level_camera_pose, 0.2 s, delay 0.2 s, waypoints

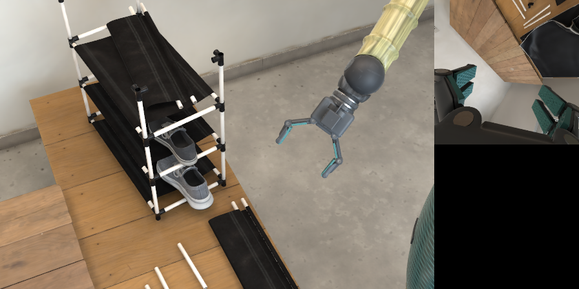R 163 1084 920, -59 65 -48, 79 33 -52, 112. Camera 1872, -2 75 67, 100 2 0
R541771480441565452579533448112

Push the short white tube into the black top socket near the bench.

R541780480
